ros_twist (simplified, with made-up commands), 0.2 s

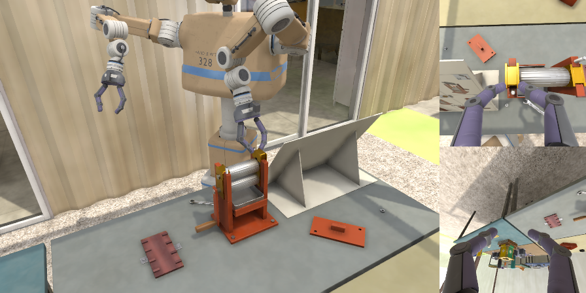R 400 -334 337, 53 7 -84, -24 97 -7, 54, tips 0 -35 146, 0 35 146. L 355 254 270, 28 39 -87, 82 -57 1, 19, tips 0 17 145, 0 -18 146. Base. Camera 1208 592 788, -76 -42 -49, -46 89 -5

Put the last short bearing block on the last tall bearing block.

right_twist: {linear: {x: 0.000, y: 0.000, z: 0.000}, angular: {x: 0.00, y: 0.00, z: 0.00}}
right_gripper: {position: 0.054}
right_thumb: {thumb_x: 0.000, thumb_y: 0.000, thumb_z: 0.000}
right_index: {index_x: 0.000, index_y: 0.000, index_z: 0.000}
left_twist: {linear: {x: 0.001, y: 0.000, z: -0.032}, angular: {x: 0.00, y: 0.00, z: 0.00}}
left_gripper: {position: 0.004}
left_thumb: {thumb_x: 0.000, thumb_y: 0.000, thumb_z: 0.000}
left_index: {index_x: 0.000, index_y: 0.000, index_z: 0.000}
cmd_vel: {linear: {x: 0.000, y: 0.000}, angular: {z: 0.00}}
